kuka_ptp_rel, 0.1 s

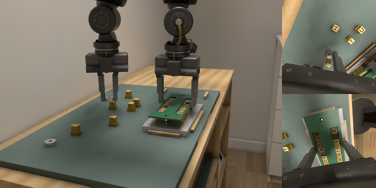R joints 100 -5 -110 107 -67 4 107, 405 15 69, 0 0 -100, -100 -7 0, 79. L joints 99 4 -114 75 -69 14 99, 583 76 77, 0 1 -100, -89 -46 -1, 23. Torso joints 740. Base. Camera 165 732 307, 42 -86 -28, -90 -43 -3

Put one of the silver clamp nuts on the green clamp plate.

R: PTP_REL {A1 -0.13, A2 -0.05, A3 -0.06, A4 0.03, A5 0.02, A6 -0.17, A7 0.07}
R: GRIP(69.5)
L: PTP_REL {A1 0.02, A2 0.03, A3 0.03, A4 0.11, A5 -0.01, A6 -0.04, A7 0.07}
L: GRIP(0.0)
